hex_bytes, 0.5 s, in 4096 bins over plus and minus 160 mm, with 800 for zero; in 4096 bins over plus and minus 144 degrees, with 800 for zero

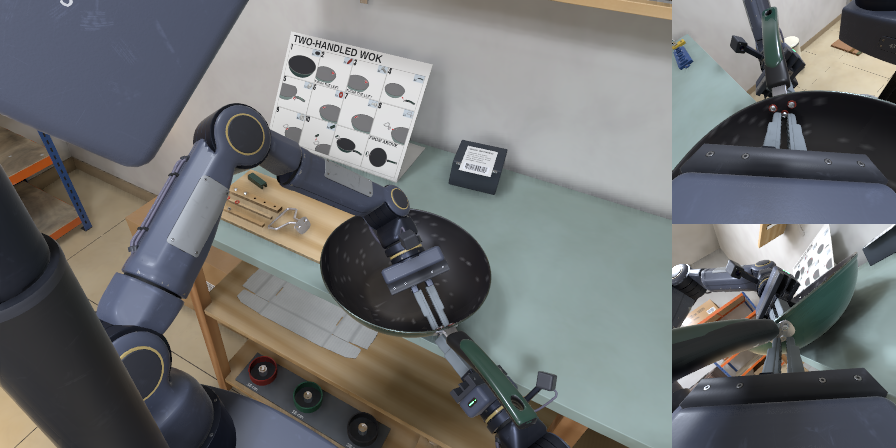R 190 690 461, -51 -10 85, 69 54 48, 7. L 181 678 495, 40 53 -75, -91 35 -24, 8. Base. Camera 746, 0 67 74, 100 0 0

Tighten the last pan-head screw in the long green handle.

8007FE8007F68007EBF587FC8077FC7F18017C1E1A800800800
